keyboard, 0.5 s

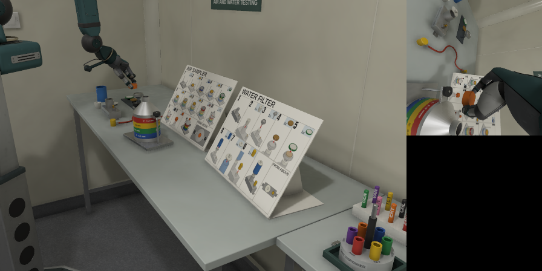R -289 334 1470, 56 82 -11, 19 0 98, 19, tips 15 21 124, 16 65 125, 6 45 63. Base. Camera 1412, 0 36 93, 100 0 0

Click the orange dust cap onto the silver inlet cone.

> d44 f8 s43 e7 x15
